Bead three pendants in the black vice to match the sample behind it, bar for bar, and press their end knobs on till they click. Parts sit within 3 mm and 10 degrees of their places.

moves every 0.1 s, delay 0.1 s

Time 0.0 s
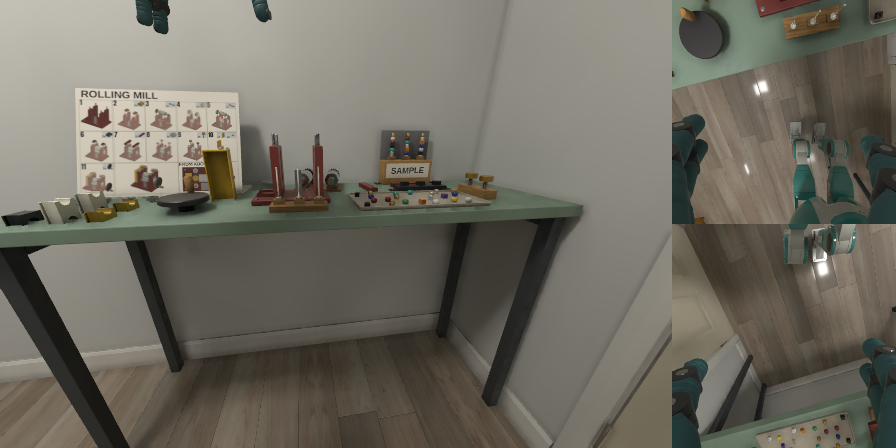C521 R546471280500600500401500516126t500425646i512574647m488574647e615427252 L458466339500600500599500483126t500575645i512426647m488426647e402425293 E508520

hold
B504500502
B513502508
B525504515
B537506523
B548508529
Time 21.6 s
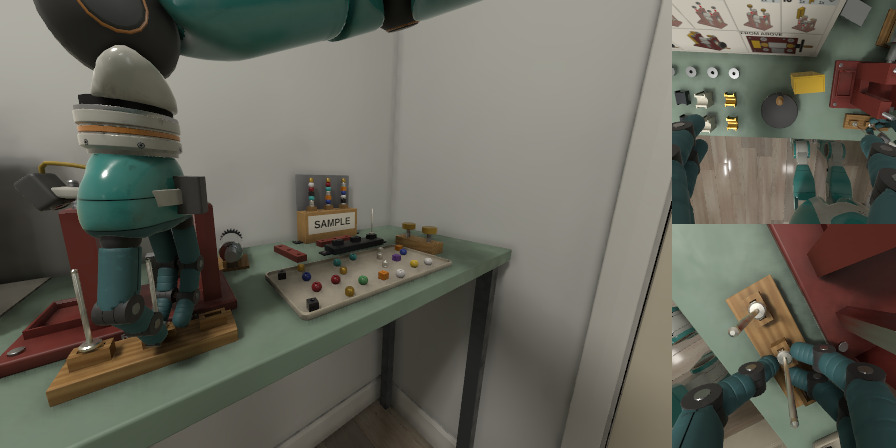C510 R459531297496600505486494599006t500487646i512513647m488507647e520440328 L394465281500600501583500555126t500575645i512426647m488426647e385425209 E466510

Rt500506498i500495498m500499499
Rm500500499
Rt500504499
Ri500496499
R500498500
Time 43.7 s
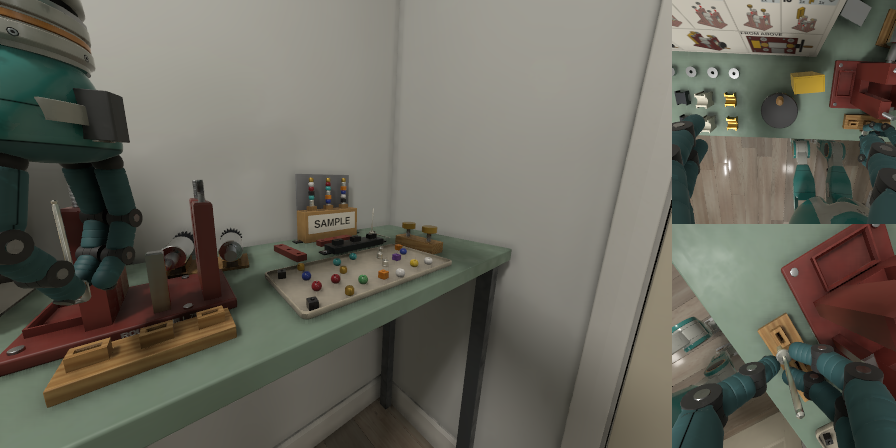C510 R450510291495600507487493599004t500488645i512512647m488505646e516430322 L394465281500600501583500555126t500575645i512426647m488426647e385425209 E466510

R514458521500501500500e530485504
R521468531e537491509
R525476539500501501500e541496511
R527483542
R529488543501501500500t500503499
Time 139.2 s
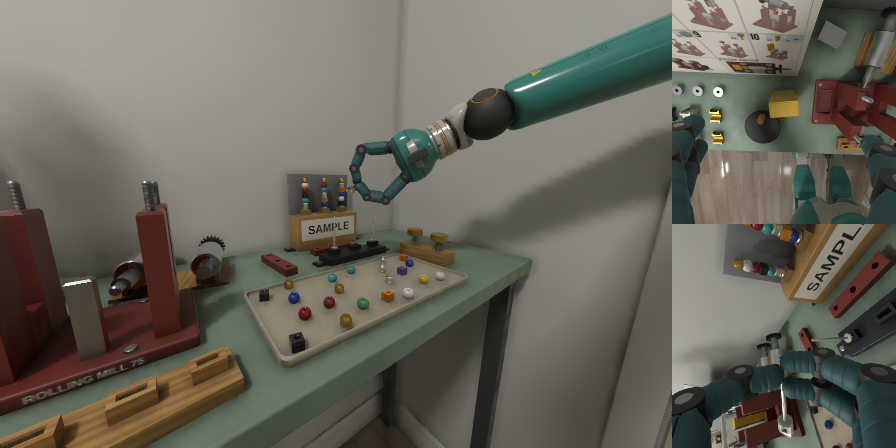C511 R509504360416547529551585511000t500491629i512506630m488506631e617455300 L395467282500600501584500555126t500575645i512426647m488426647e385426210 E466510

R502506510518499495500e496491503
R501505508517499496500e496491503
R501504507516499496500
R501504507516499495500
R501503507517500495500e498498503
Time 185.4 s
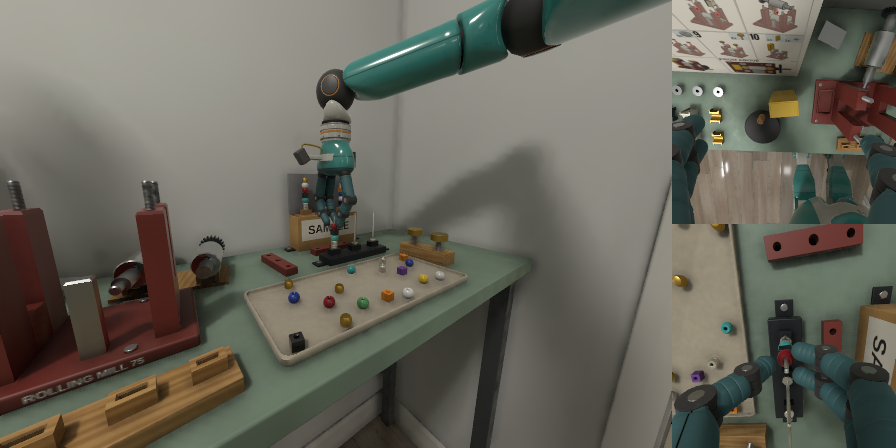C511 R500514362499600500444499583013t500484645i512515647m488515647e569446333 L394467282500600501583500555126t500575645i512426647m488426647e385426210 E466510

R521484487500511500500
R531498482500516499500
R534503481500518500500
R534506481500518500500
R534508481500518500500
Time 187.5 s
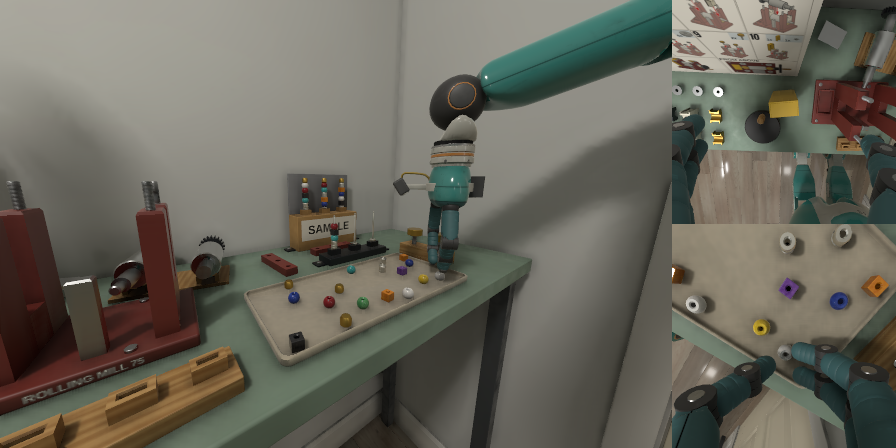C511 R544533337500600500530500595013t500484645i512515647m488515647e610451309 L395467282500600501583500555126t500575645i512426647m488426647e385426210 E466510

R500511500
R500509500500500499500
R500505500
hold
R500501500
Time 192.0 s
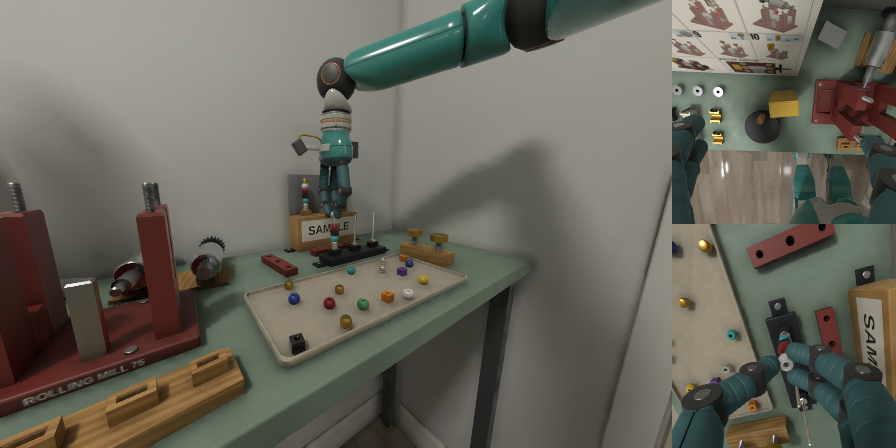C510 R498515362499600500461499592004t500488645i512510646m488510646e567445333 L392466281500600501583500555126t500575645i512426647m488426647e383425210 E466510

R500509500
hold
hold
Rt500503499i500498500
Rt500501500i500499500m500499500
Rt500499500i500501500m500501500
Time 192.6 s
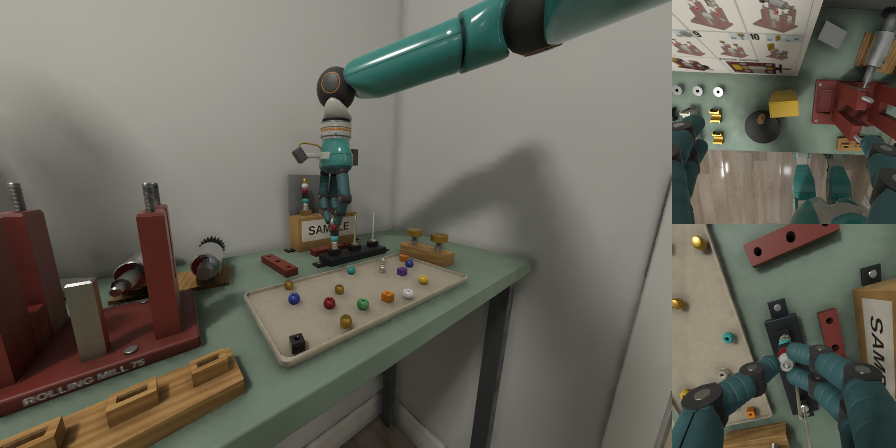C510 R498517362499600500461499592005t500488646i512510647m488510647e567445334 L392466281500600501583500555126t500575645i512426647m488426647e383425210 E466510

Rt500498500i500502500m500502500
Rt500497500i500503500m500504500
Ri500503500m500503500
Rm500503500
hold
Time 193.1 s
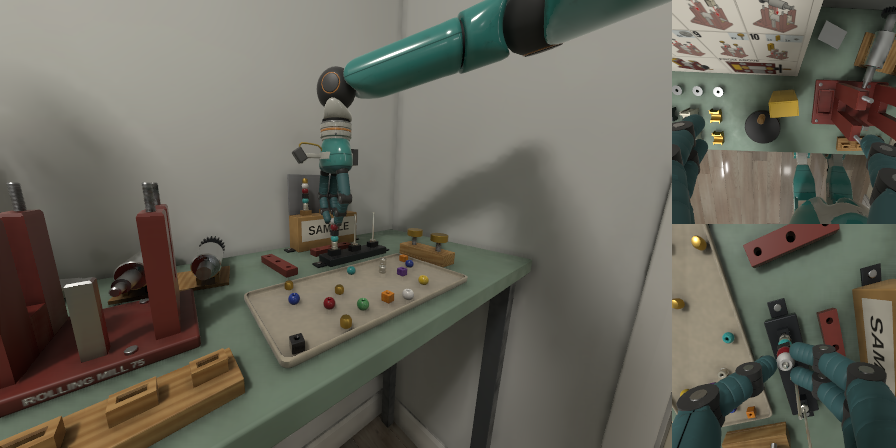C510 R498517362499600500461499592012t500485646i512514647m488514647e567445334 L392466281500600501583500555126t500575645i512426647m488426647e383425209 E466510

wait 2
R500498500
R500488500
R499478496
R493482479500498500500
R487493461500495499500e499491497
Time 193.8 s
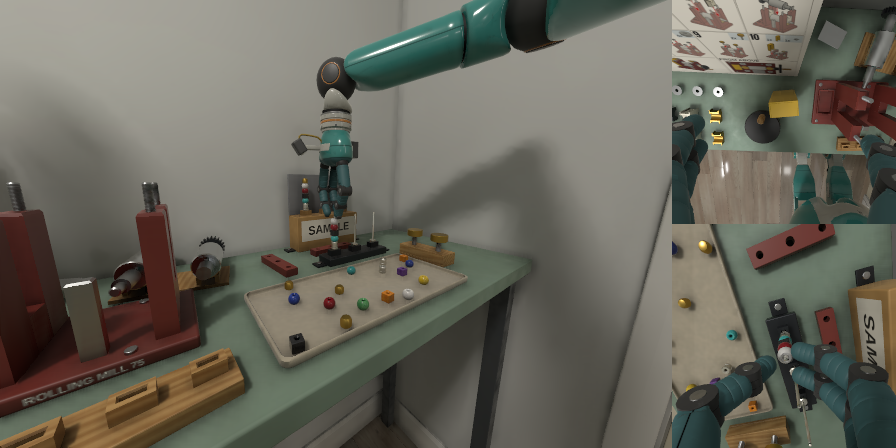C511 R500512360499600501461499592012t500485646i512514647m488514647e570445332 L395467282500600501584500555126t500575645i512426647m488426647e385426210 E466510

R485502452500494499500t500499500e495491498
R484508450500494500500
R484514452499494500500
R485519454499494500500
R486526458500494500500
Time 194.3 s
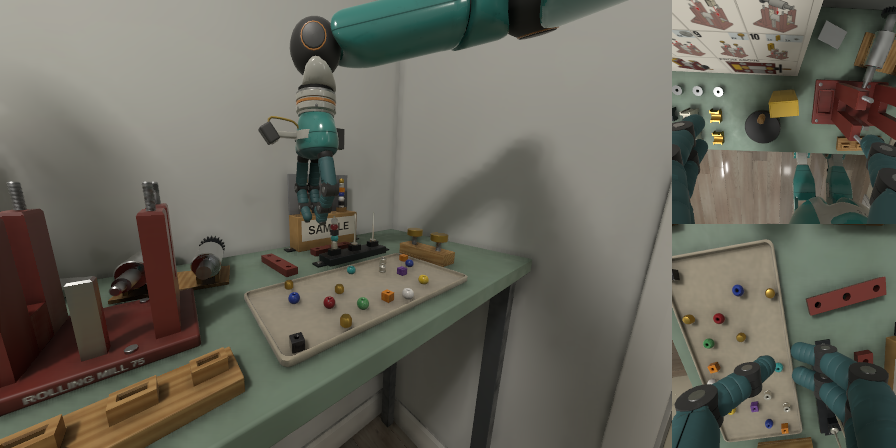C511 R491516335500600501451499587013t500484646i512514647m488514647e564442333 L395467282500600501583500555126t500575645i512426647m488426647e385426210 E466510

R488531464500495500500
R492533474499495500500e481510506
R495530485499496501500e485509504
R498519494
hold
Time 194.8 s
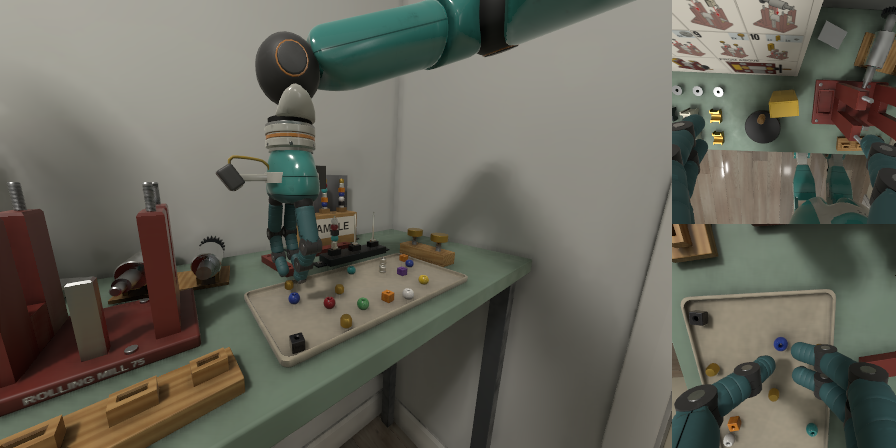C511 R486532320500600500444499583013t500484646i512514647m488514647e555447336 L395467282500600501584500555126t500575645i512426647m488426647e385427210 E466510

R500500500500500500500
hold
R500500500
R501504500
R501508499500499499500
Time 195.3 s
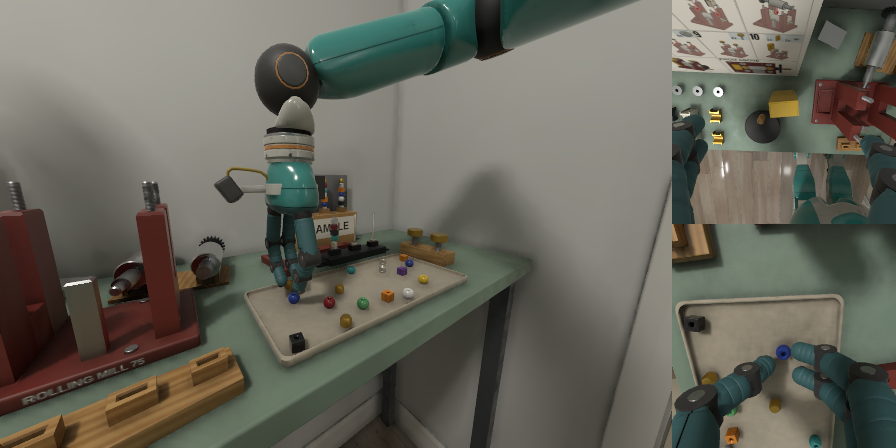C511 R486533320499600500444499583013t500484646i512514647m488514647e555447336 L395467282500600501583500555126t500575645i512426647m488426647e385426210 E466510

R501511498
R500511499
R500508500
R500505500
hold
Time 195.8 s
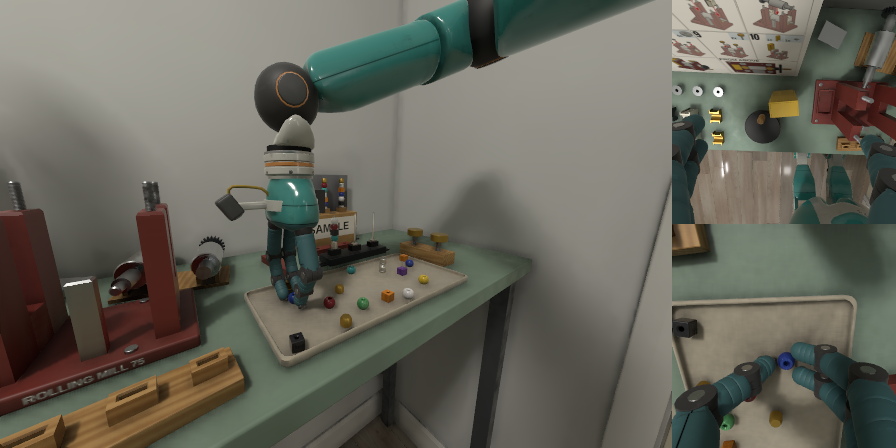C511 R487537320500600500443500582013t500484646i512514647m488514647e553449337 L395467282500600501583500555126t500575645i512426647m488426647e385426210 E466510

hold
hold
Rt500505500i500495500m500495500
hold
Rm500495500
R500502501t500505500i500495500m500495500
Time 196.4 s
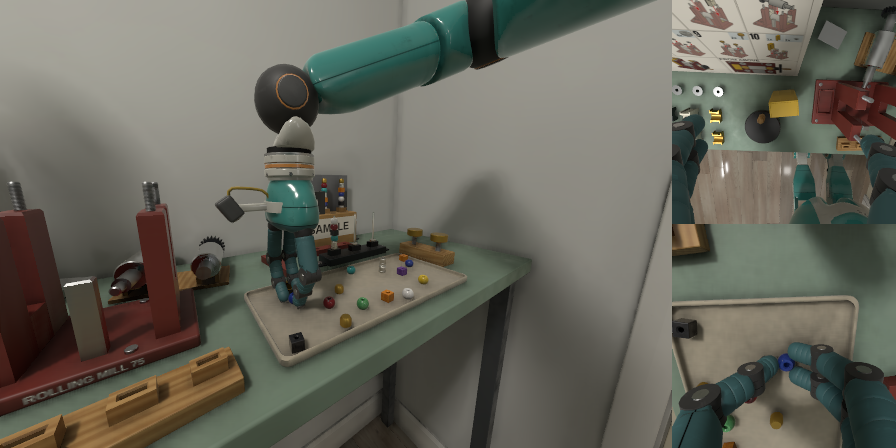C511 R487537319500600500443500582006t500487646i512511647m488510647e553449337 L395467282500600501583500555126t500575645i512426647m488426647e385426210 E466510

Rt500501500i500499500m500499500
Rt500504498i500497499m500497499
Rt500505497i500497498m500497498
Rt500506497i500496498m500496498
Rt500506498
hold
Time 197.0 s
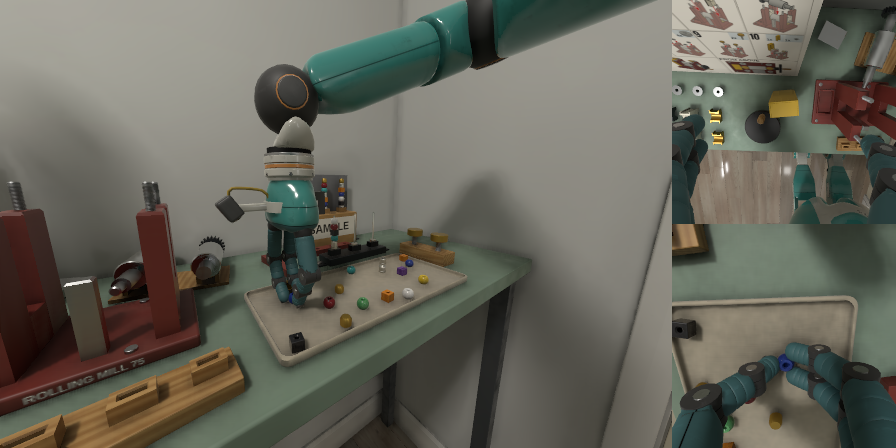C511 R486537319500600500443500582004t500488645i512509646m488509646e553449337 L395467282500600501583500555126t500575645i512426647m488426647e385426210 E466510

hold
R500499501
R501495501
R502484504
R504474509
R508468519
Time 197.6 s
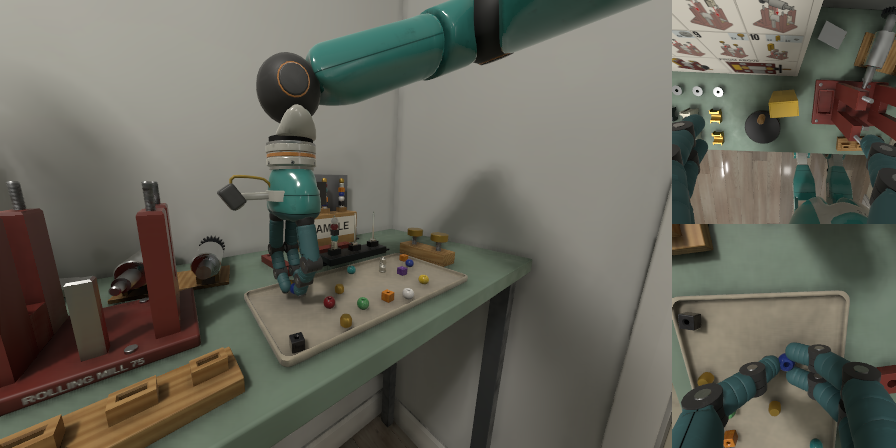C511 R487531321500600500443500582004t500489645i512510646m488509646e557447336 L395467282500600501584500555126t500575645i512426647m488426647e385426210 E466510

R513467528
R517470535e527490492
R518475538
R519480540
R519484541
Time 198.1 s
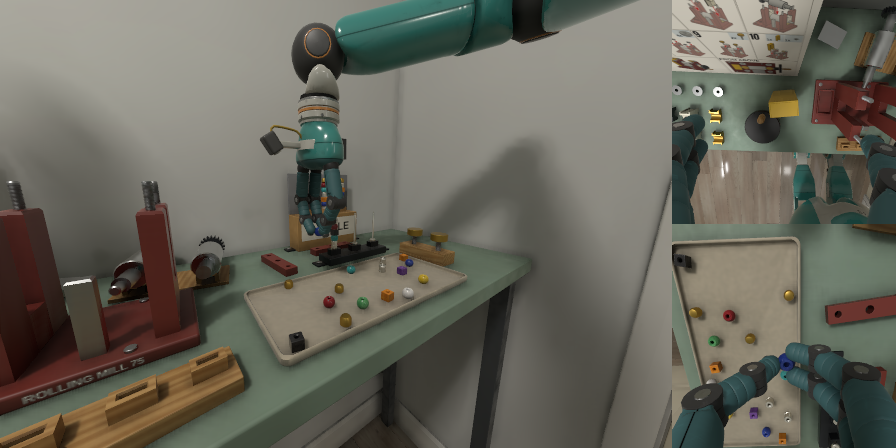C511 R497515342500600500443500582004t500489645i512510646m488509646e570443332 L394467282500600501583500555126t500575645i512426647m488426647e385426210 E466510

R520487543
R520490544500500500500
R521493544e507501498
R520496543e503500499
R518498538
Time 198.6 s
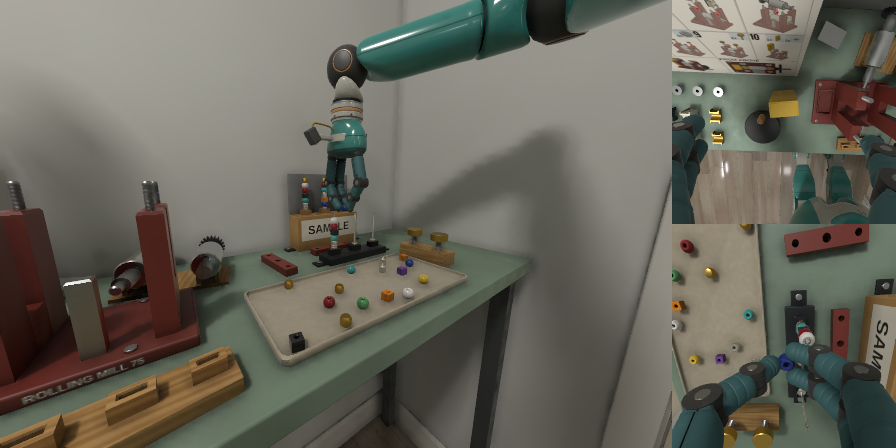C511 R507511364500600500443500582004t500489645i512510646m488509646e575444331 L395467282500600501583500555126t500575645i512426647m488426647e385426210 E466510

R514500530
R508501517
hold
hold
hold
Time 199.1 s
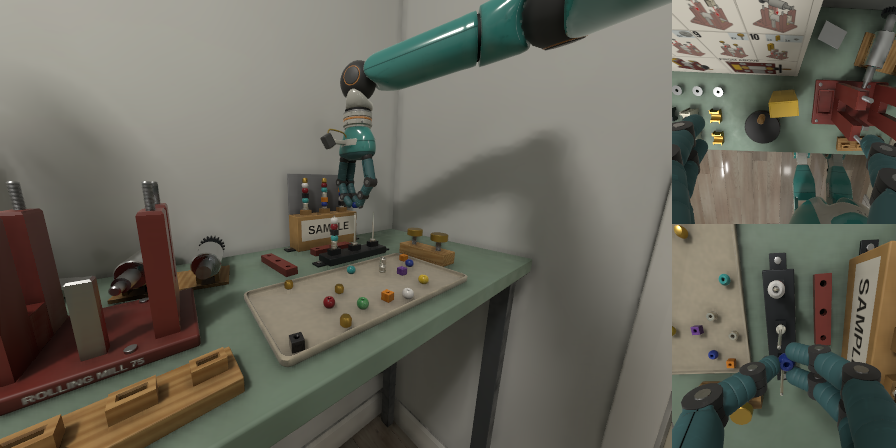C511 R511511372500600500443500582004t500489645i512510646m488509646e575446331 L394467282500600501583500555126t500575645i512426647m488426647e385426210 E466510

R500500500
hold
R500502498
R499506494
R500509494
R500509497
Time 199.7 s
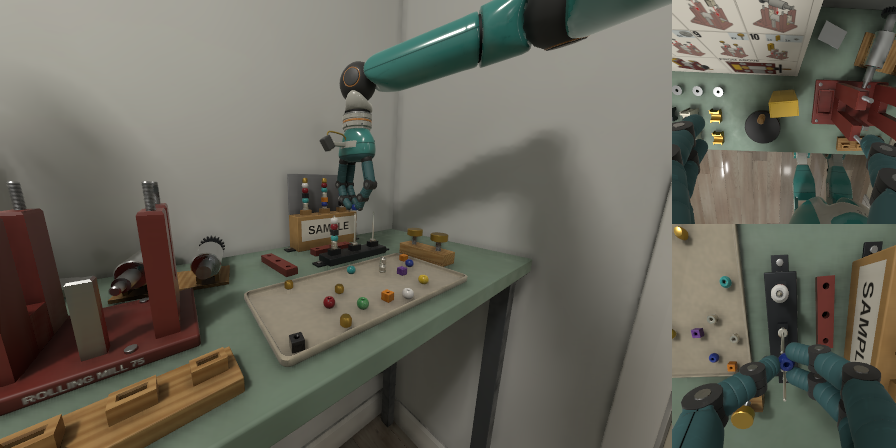C511 R511513370500600500443500582004t500489645i512510646m488509646e575446331 L395467282500600501583500555126t500575645i512426647m488426647e385426210 E466510

R500507499
hold
hold
hold
R500514500
R500529500
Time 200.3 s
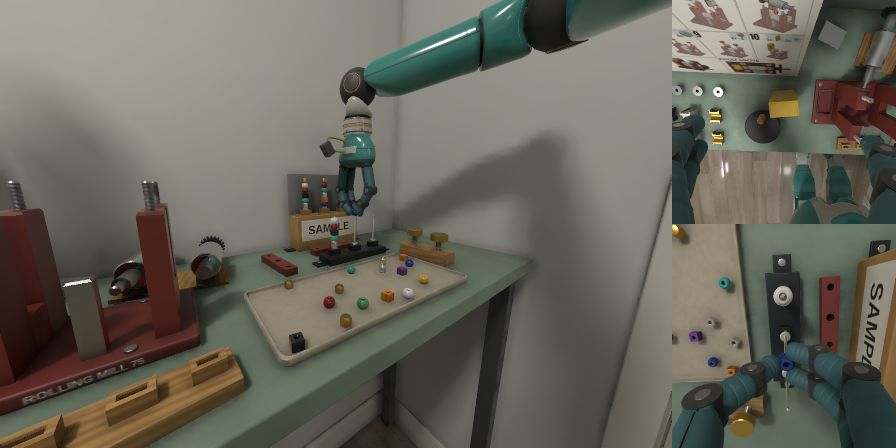C511 R511515370500600500443500582004t500489645i512510646m488509646e575447332 L395467282500600501584500555126t500575645i512426647m488426647e385426210 E466510

R500533500
R500527500
R500519500
R500511500
R500505500
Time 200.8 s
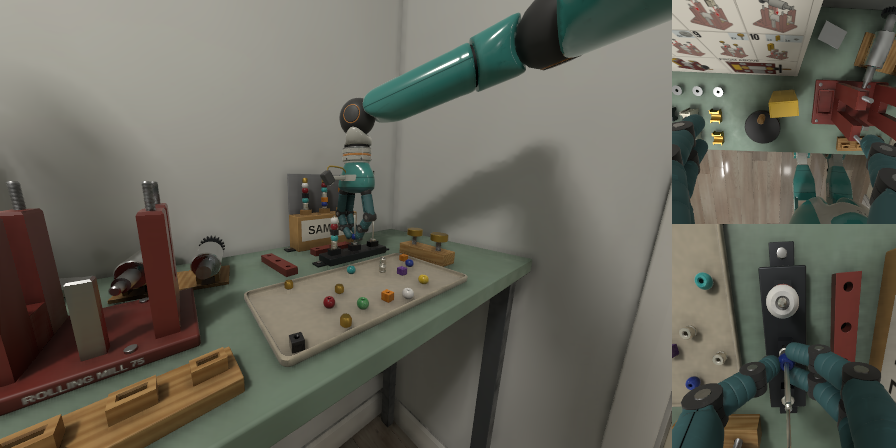C511 R511529370500600500443500582004t500489645i512510646m488509646e574452333 L395467282500600501584500555126t500575645i512426647m488426647e385426210 E466510

hold
hold
Rt500502499i500498499m500498499
Rt500500499i500499500m500499500
Rt500498500i500502500m500502500
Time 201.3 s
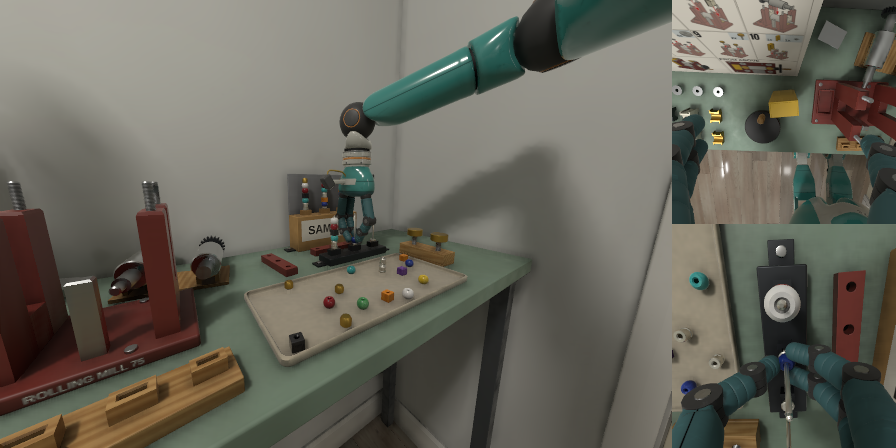C511 R511530370500600500443500582004t500488645i512510646m488509646e574452333 L395467282500600501583500555126t500575645i512426647m488426647e385426210 E466510

Rt500497500i500503500m500503500
Rt500497500i500504500m500504500
hold
Rt500499500m500503500
hold
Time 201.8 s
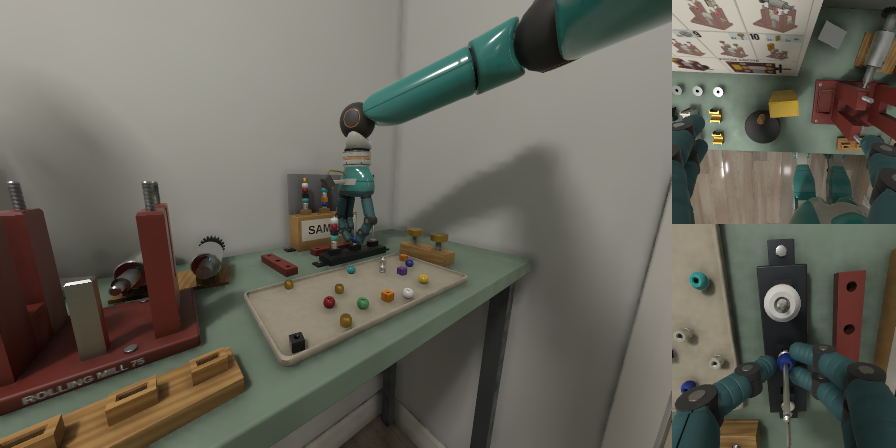C511 R511530370500600500443500582012t500484645i512514647m488513646e574452333 L395467282500600501583500555126t500575645i512426647m488426647e385426210 E466510

Ri500501500
hold
R500492500e501494498
R500479500e501490497
R500465500e503489496
R500456500e503487495
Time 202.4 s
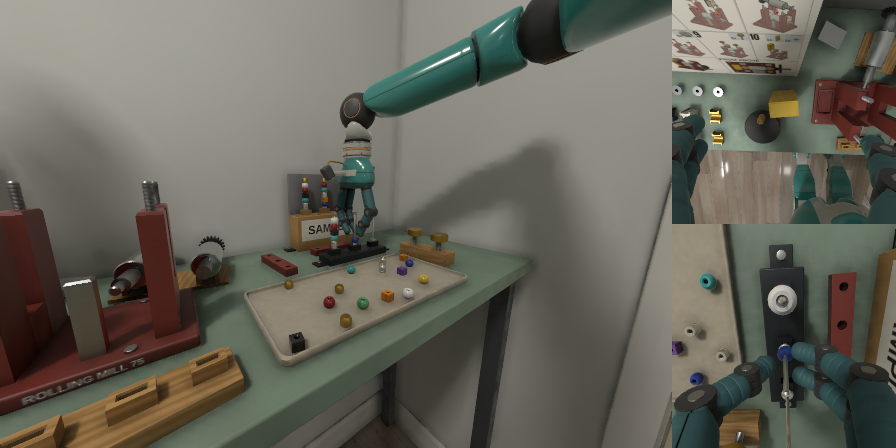C511 R511519370500600500443500582013t500484645i512514647m488514646e575448332 L395467282500600501583500555126t500575645i512426647m488426647e385426210 E466510

R510462497500498500500
R527482490500494500500
R539502486500491500500
R541515486500490500500
R536525487499490500500
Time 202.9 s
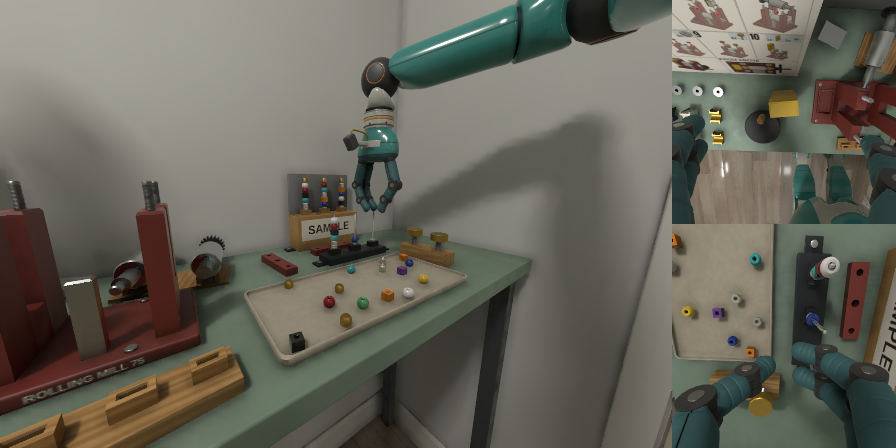C511 R528516364500600500432499574013t500484645i512515647m488514646e589447325 L395467282500600501584500555126t500575645i512426647m488426647e385426210 E466510

R530534489499490499500
R521536492500491499500
R513533495500493500500
R506524498500495500500
R502511500
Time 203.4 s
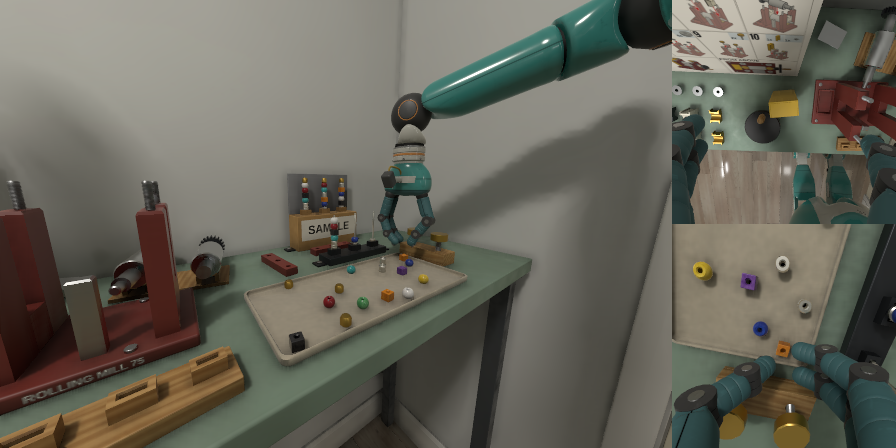C511 R536531361500600500423500564013t500484645i512515647m488514646e596451321 L395467282500600501583500555126t500575645i512426647m488426647e385426210 E466510

hold
hold
R500504499
R500509498500500501500
R500511499
R500510500
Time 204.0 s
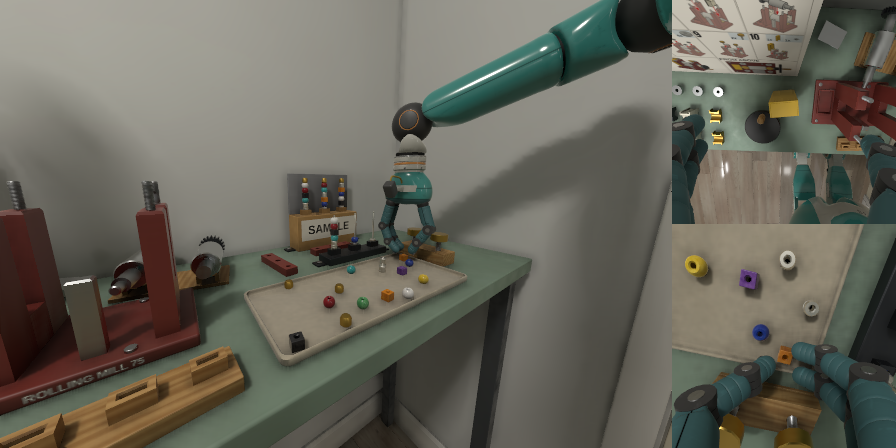C511 R536535361500600500423500564013t500484645i512515647m488514646e596452322 L394467282500600501583500555126t500575645i512426647m488426647e385426210 E466510

R500508500
R500505500
R500502500
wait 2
Rt500504500i500495500m500496500
hold
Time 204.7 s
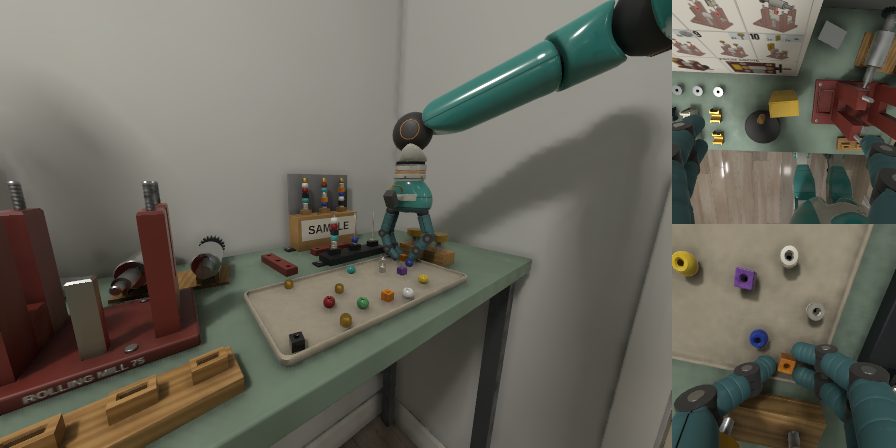C511 R536537361499600500423500564012t500485645i512514647m488514646e596452322 L395467282500600501584500555126t500575645i512426647m488426647e385426210 E466510

Rt500504500i500495500m500495500
Rt500499500i500495500m500501500
Rt500499500i500495500m500501500
Ri500495500
R500502500t500503499i500499499m500497499
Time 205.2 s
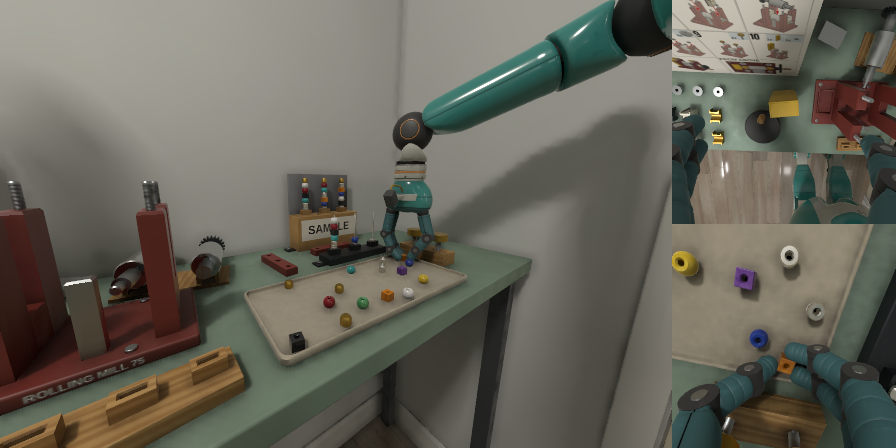C511 R536537361499600500423499564007t500486645i512508647m488513647e596452322 L394467282500600501583500555126t500575645i512426647m488426647e385426210 E466510

Rt500506498i500498498m500495498
hold
Rm500495499
hold
hold
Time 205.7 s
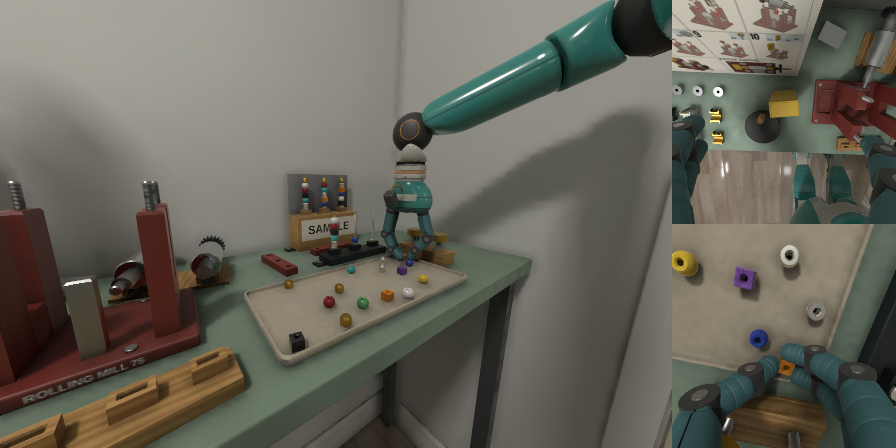C511 R536537361499600500423500564004t500488645i512506645m488511646e596452322 L394467282500600501583500555126t500575645i512426647m488426647e385426210 E466510

R500499500m500496499
R500495500500499500500
R498485501500498500500
R495475502500497500500e499491498
R490467504500495500500e495491501
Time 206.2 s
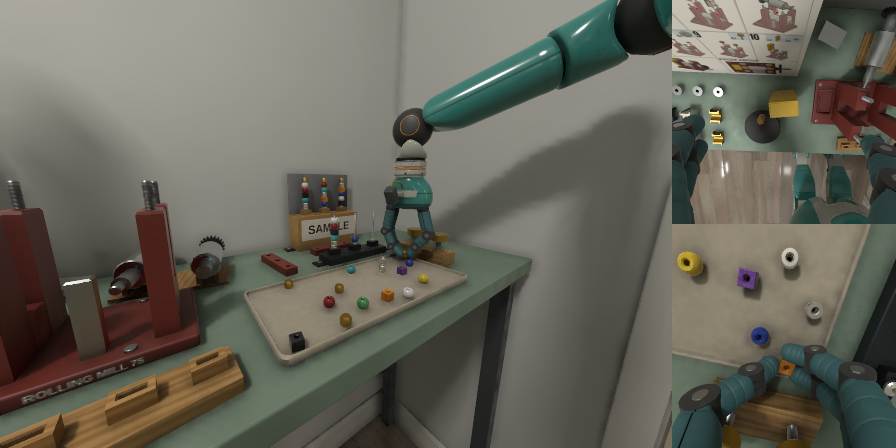C511 R535533361499600500422499562004t500488645i512506645m488512647e596450322 L395467282500600501583500555126t500575645i512426647m488426647e385426210 E466510

R484462507500494500500
R478465510499494499500
R471469513499494500500
R466475515500494500500
R465481516501494500500m500494498
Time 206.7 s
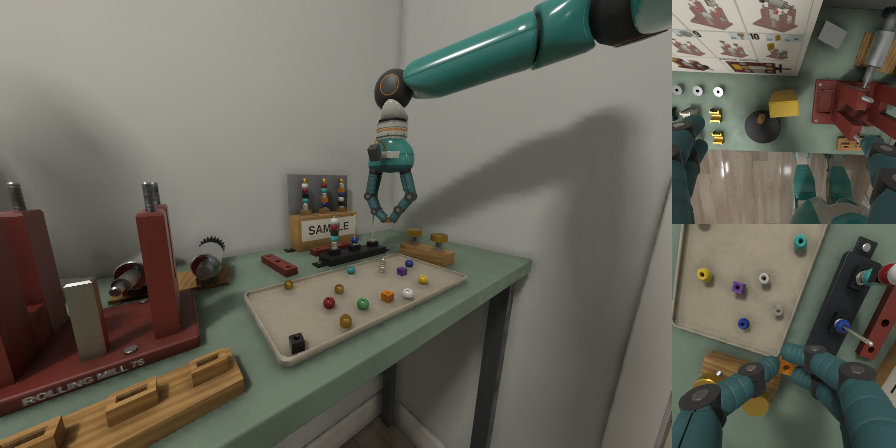C511 R522514367500600500415500552004t500488645i512506645m488512647e585447327 L394467282500600501584500555126t500575645i512426647m488426647e385426210 E466510

R468490514500495500500e467494513
R474497512500496500500
R484499507
hold
hold
